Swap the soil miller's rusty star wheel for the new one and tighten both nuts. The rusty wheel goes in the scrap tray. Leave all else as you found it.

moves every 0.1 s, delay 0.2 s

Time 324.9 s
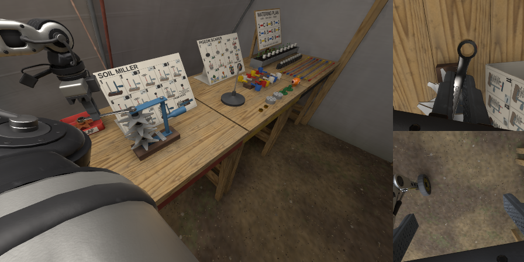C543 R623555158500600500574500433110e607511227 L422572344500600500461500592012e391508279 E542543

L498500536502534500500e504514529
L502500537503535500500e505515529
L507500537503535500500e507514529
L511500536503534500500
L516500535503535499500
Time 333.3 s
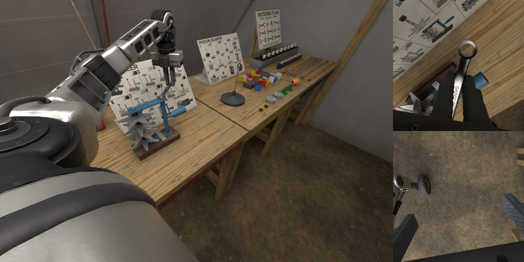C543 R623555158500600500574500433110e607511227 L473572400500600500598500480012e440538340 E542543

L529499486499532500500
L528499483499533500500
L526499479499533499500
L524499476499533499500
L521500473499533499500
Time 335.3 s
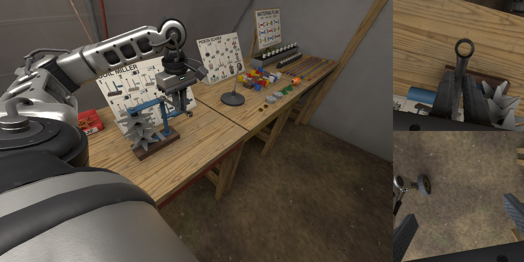C543 R623555158500600500574500433110e606511227 L485572351503600502418504443013e415533327 E542543

L470500487498526504500
L470500490499524504500
L476500493499515504500
hold
hold
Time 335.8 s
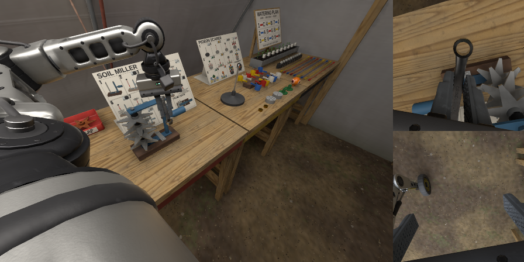C543 R623555158500600500574500433110e606511227 L476572346504600501402504482014e407528319 E542543

hold
L485500496499504504500
L483500496499506504500
hold
L486500497499503505500
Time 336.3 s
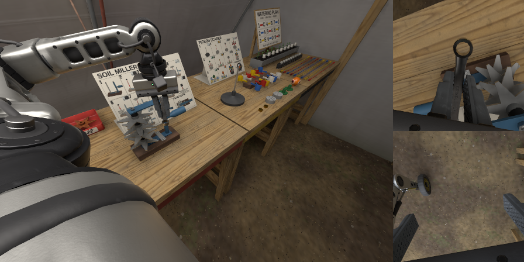C543 R623555158500600500574500433110e606511227 L474572346504600501401504486014e405527318 E543543

hold
hold
L485500497499504504500
L483500497499506504500
hold
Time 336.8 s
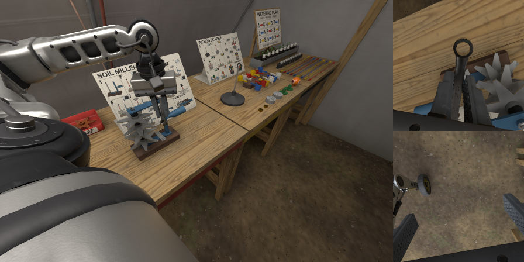C543 R623555158500600500574500433110e606511227 L474572346504600501401504489014e405527318 E542543

hold
L488500497498498505500
L492500498498493505500
L496500499499492505500
L500500499499492504500
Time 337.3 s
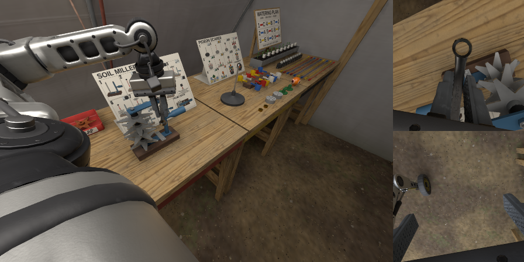C543 R623555158500600500574500433110e606511227 L473572346504600501401504490014e404527317 E542543

L502500499499494502500
L503500497500496501500
R500500499 L505500496500496500500
L507500494499496500500
R500500500 L507500494500496500500
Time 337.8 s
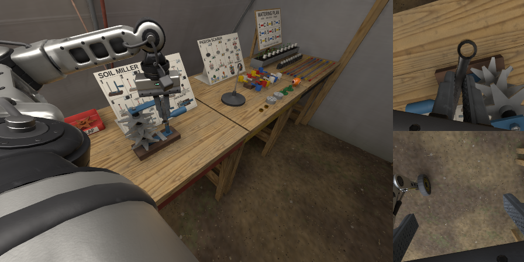C543 R623555158500600500574500433110e607511227 L475572346500600500403500477012e409529321 E543543

L507500493500497500500
L505500495500498500500
hold
hold
hold
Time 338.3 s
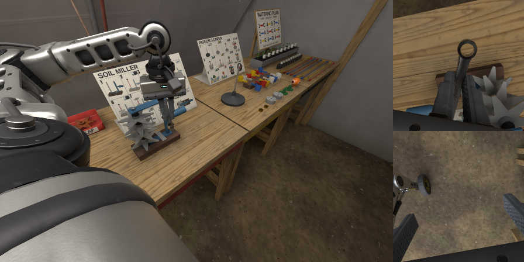C543 R623555158500600500574500433110e607511227 L479572342500600500404500472012e411531323 E543543

L498489500500498500500
L493479500500494500500
L479483499500481500500
L464492499500466500500
L453495499500456500500
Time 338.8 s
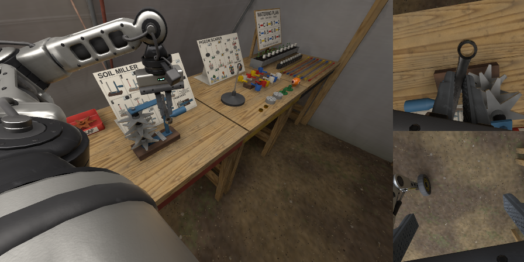C543 R623555158500600500574500433110e607511227 L474566342500600500409500458012e408528320 E542543

L448496498500451500500e469478450
L447496498500450501500e475481450
L448497499500449501500e481483452
L450500499500449500500e487485456
L453503499500449500500e492487462
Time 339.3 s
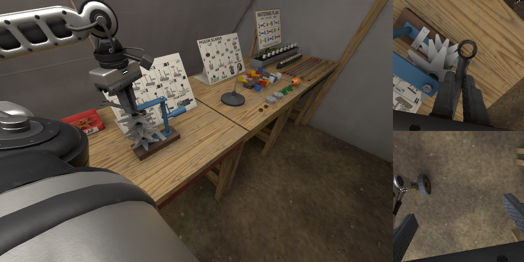C543 R623555158500600500574500433110e607511227 L449564342500600500470500405012e395518299 E543543

L458506500500449501500e496489471
L462509501500449501500
L465512502500449501500
L468515502500449500500
L473519503500449500500e501495493
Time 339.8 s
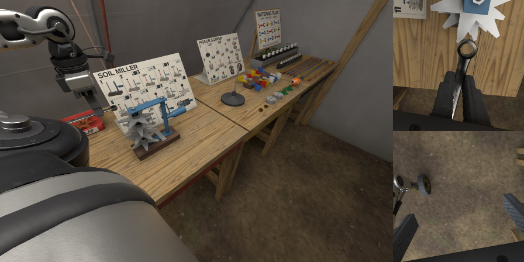C543 R623555158500600500574500433110e607511227 L424568342500600500571500430012e390510278 E542543

L477522504500448501500e500498498
L480524504500448501500
L481526504500449500500
L482527504500449500500
L483527505500449500500e501501509
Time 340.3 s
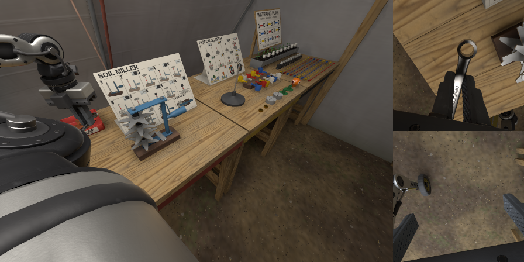C543 R623555158500600500574500433110e607511227 L410581344500600500598500522012e391508277 E543543

L483527504500448501500e501503510
L483527504500448501500e501503511
L483527504500449500500e501504512
L483527504500449500500e501505513
L483527504500448500500
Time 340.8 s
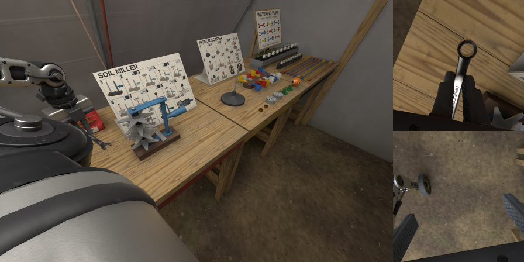C543 R623555158500600500574500433110e607511227 L402595346500600500544500590012e391508281 E542543

L483527505500448500500
L483527504500449500500
L484527504500451500500e502511516
L487529503500461500500
L492530503500474501500
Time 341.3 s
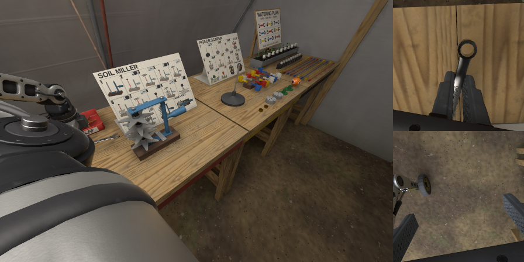C543 R623555158500600500574500433110e607511227 L391612348500600500441500581012e393513292 E542543

L496525501500487501500
L499518500500496500500
L499510500
hold
L500501500
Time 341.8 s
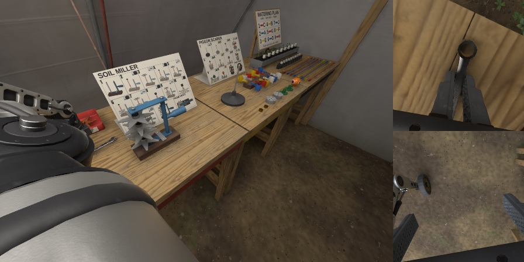C543 R623555158500600500574500433110e607511227 L389624349500600500423500563012e395518299 E543543

hold
L500501500500500500522
hold
hold
hold
L500498500
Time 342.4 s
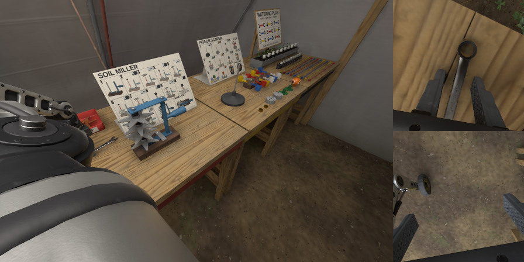C543 R623555158500600500574500433110e607511227 L389624349500600500422500563034e394518299 E542543

L500486500
L500471499
L500458499e496482478
L500452500e496483476
L500455500
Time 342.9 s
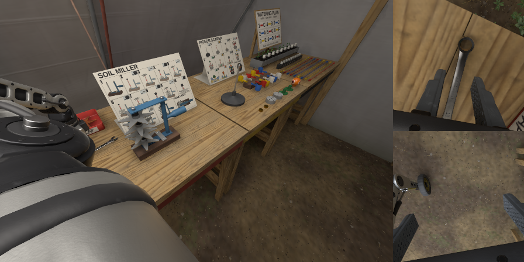C543 R623555158500600500574500433110e607511227 L389612349500600500423500563034e393512293 E542543

L500464500
L500480500
L500494501
L500500501
hold
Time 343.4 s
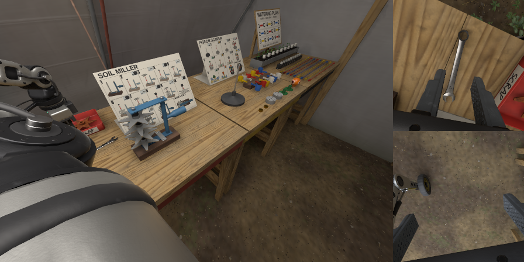C543 R623555158500600500574500433110e607511227 L389597349500600500423500563034e393507287 E542543

hold
hold
hold
hold
hold
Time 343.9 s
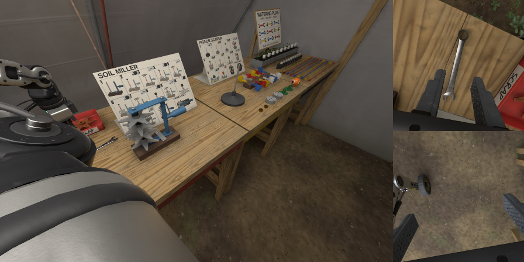C543 R623555158500600500574500433110e607511227 L389597349500600500423500563034e393507287 E542543

hold
hold
hold
hold
hold
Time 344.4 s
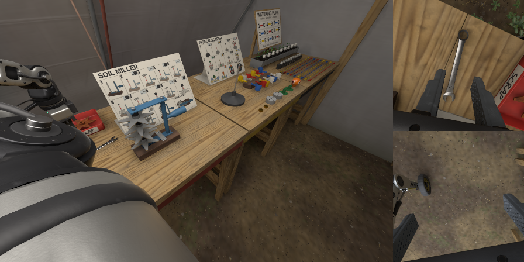C543 R623555158500600500574500433110e607511227 L389597349500600500423500563034e393507287 E542543

done
